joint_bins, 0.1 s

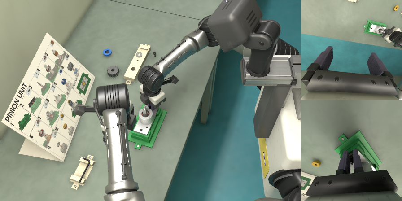R joints 38 54 -55 113 60 -91 5, 434 -295 70, 0 0 -100, -69 72 0, 12. L joints 98 19 -78 97 98 -99 -117, 491 6 399, 4 -8 -100, -29 -96 6, 94. Torso joints 452. Base. Camera 320 497 1285, 9 -55 -83, -100 -6 -6

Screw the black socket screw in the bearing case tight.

124 125 133 129 125 124 165 59 128 128 128 128 128 128 128 255 128 128 128 128
